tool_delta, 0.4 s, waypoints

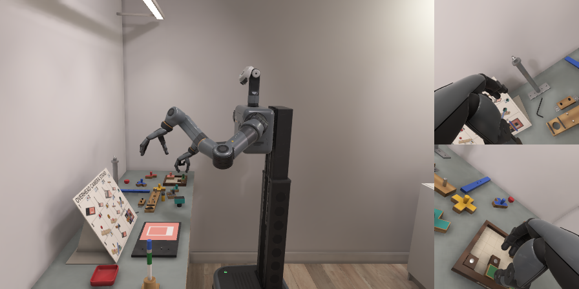R -216 626 2105, -1 100 -1, -100 -1 3, 36, tips 17 21 124, 26 73 125, 6 73 124, -13 40 66. L -306 381 1591, 0 100 0, 99 0 13, 96, tips 17 13 122, 29 -106 123, 6 -107 125, -18 -107 121. Base. Camera 716, 1 20 98, 100 -3 0

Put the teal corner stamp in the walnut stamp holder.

R656513497501499546499t500499500i500501500m500500500r500500500 L500500500500500500500 B500500500
